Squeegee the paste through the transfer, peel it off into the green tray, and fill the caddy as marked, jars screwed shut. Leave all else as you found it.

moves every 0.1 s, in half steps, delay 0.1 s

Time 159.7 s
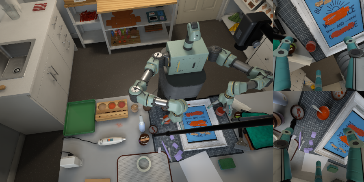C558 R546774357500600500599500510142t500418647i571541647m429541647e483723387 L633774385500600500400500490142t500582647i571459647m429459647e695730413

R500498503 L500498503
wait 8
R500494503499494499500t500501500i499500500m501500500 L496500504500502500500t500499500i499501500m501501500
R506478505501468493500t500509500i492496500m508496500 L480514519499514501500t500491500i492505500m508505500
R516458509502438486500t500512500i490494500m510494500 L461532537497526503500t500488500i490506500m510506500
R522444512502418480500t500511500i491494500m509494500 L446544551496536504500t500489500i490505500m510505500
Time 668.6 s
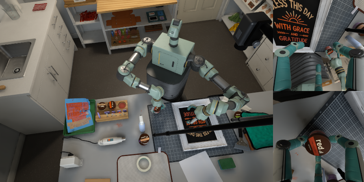C558 R520807401502600500535499406063t500460645i533519644m465519645e460726431 L577766362468593519438495422089t500552647i546474647m455474647e650743381

R499508507492500503500
R498500509483500501500
R495500506490500493500
R493502502505500488500
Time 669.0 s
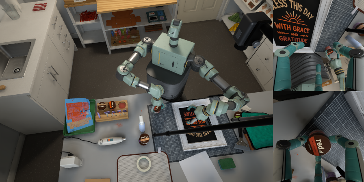C558 R520806402502600494535494407063t500460645i534520644m465519645e459725432 L577766362468593519438495422089t500552647i546474647m455474647e650743381

R496504499520500493500
R500502497526500504500
R504500498518500519500
R506502503506500527500
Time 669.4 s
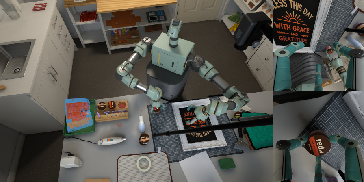C558 R520807401505600505535503406063t500460645i534519644m465520645e458727432 L577765362468593519438495422089t500552647i546474647m455474647e651743381

R506502505488500525500
R503498508478500515500
R498496509476500497500i460478479
R495496509481500483500
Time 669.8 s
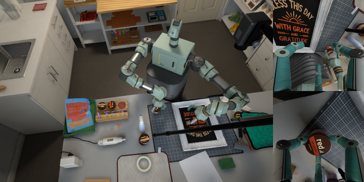C558 R521807401493600499534501406063t500461645i534520645m465520645e465723429 L577766362468593519438495422089t500552647i546474647m455474647e651743381

R492498503496500475500
R494500500507498477500
R499500499512498492500
R503502500510500509500
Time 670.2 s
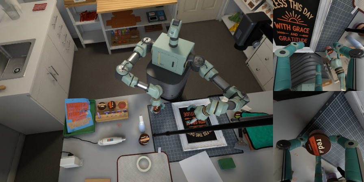C558 R520807401506600497535495406063t500461645i534520645m465520645e457726433 L577766362468593519438495422089t500552647i546474647m455474647e650743381

R504502501506500514500
R503504503
R500504503
R497504503
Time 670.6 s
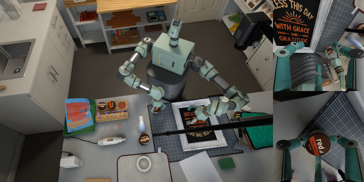C558 R520808401500600500535500406063t500461645i534520645m465520645e461725431 L577766362468593519438495422089t500552647i546474647m455474647e651743381

hold
R499504501
hold
hold
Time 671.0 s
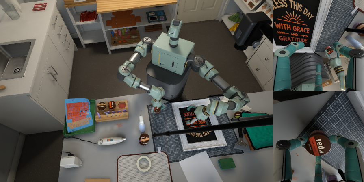C558 R520808401500600500535500406063t500461645i534520645m465520645e461725431 L577766362468593519438495422089t500552647i546474647m455474647e650743381

hold
R499512501e499518499
R499520501500508500500e500526497
R499522501500544500500e496534499
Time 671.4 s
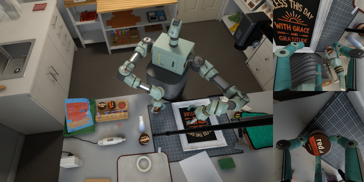C558 R520808401500600500535500406063t500460645i534520645m465520645e461725431 L577766362468593519438495422089t500552647i546474647m455474647e650743381

R499520501500586500500i461478480e496542499
R499520501501614499500e496546499
R499520501501624499500e493546502 Le493508496
R497520503500626500500e493546502
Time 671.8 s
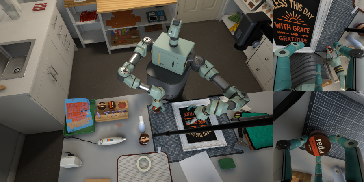C558 R520809401500600500485500401063t500460645i534519645m465520645e460729431 L577766362468593519438495422089t500552647i546474647m455474647e650743381

R499520504500628500500e494548503
R497518503500628500500e494552503
R497518503501628499500
R497518503500628500500
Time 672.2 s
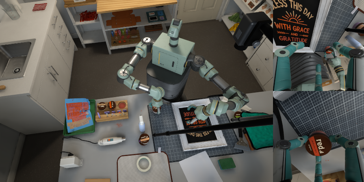C558 R520809401500600500419500441063t500460645i534519645m466520645e459735431 L577765362468593519438495422089t500552647i546474647m455474647e650744381

R497518503500628500500
R499518504500628500500
R497518503500628500500e499560507
R497518503500628500500
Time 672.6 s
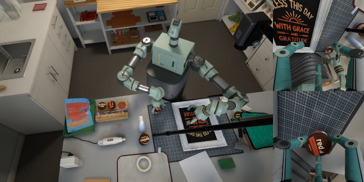C558 R520809401500600500401500515063t500461645i534519645m466520645e458741432 L577766362468593519438495422089t500552647i546474647m455474647e650744381

R497518503500628500500
R499518504500628500500
R499518504500628500500
R499516504500628500500e509558508
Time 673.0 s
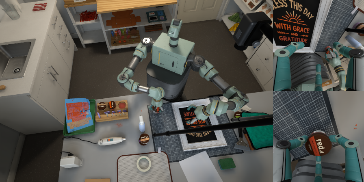C558 R520809401500600500441500581063t500461645i535519645m466520645e458749433 L577765362468593519438495422089t500552647i546474647m455474647e650744381

R499518504500628500500e509556508
R499520504500628500500e506546508
R499524504500628500500e506530505
R499528504501628501500e504520504
